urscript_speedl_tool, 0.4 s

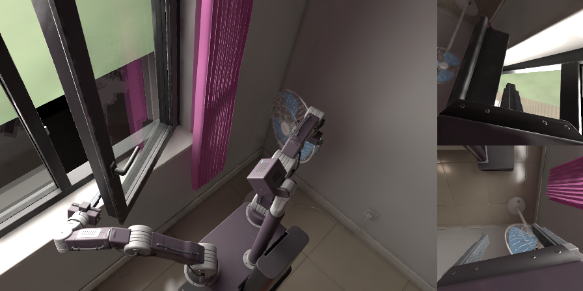R 512 1268 997, 13 97 18, -83 1 56, 110. L -378 1309 712, 18 40 90, -98 -3 21, 0. Camera 2425, 7 79 61, 100 -9 0

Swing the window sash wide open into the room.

speedl(in_tool([0.004, 0.001, 0.021, 0.00, 0.00, 0.00]), a=5) # right
rq_move(0) # right
speedl(in_tool([0.018, -0.002, 0.008, 0.00, 0.00, 0.00]), a=5) # left
rq_move(255) # left
